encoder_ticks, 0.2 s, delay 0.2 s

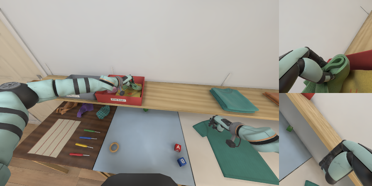R joints -26 106 -10 128 3 -25 107, 359 -397 317, 26 4 -97, 96 13 26, 0, tips 18 37 67, 14 40 104, 5 37 63. L joints 81 51 -84 93 31 -23 77, 598 45 428, 42 -33 -85, -66 53 -53, 6, tips 14 -27 105, 17 -45 106, 2 -45 105. Torso joints 412. Base. Head 0 40. Camera 81 -1 794, 76 0 -65, 0 -100 0
1750,3259,1934,3505,2087,1762,3268,0,18,37,67,14,40,104,5,37,63,2969,2632,1091,3111,2402,1789,2924,6,14,-27,105,17,-45,106,2,-45,105,412,0,0,2048,2048,2504

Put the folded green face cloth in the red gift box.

1751,3259,1933,3505,2087,1762,3268,0,18,37,68,14,40,104,6,37,63,3007,2641,1054,3150,2482,1702,2954,0,15,-50,96,16,-29,100,3,-38,102,412,0,0,2048,2049,2503
